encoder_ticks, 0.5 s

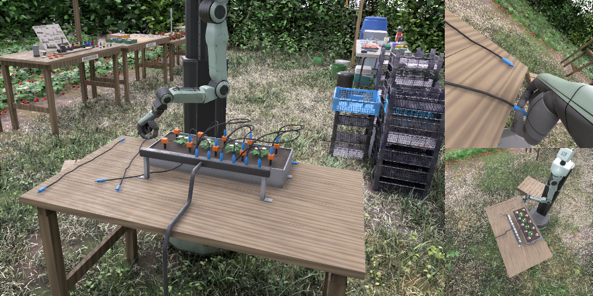R joints 66 -12 109 -23 -82 59, 168 -348 751, 10 13 -99, -56 -81 -16, 0, tips 22 42 128, 25 67 130, 8 54 75, -13 52 67. Torso joints 685. Base. Camera 2140 -416 1507, -90 21 -38, 22 98 3
2800,1906,3292,1781,1116,2716,0,22,42,128,25,67,130,8,54,75,-13,52,67,685,0,0,2048

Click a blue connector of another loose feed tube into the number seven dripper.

2795,1908,3274,1778,1127,2727,0,24,49,125,26,58,126,8,54,76,-13,52,67,684,0,0,2048
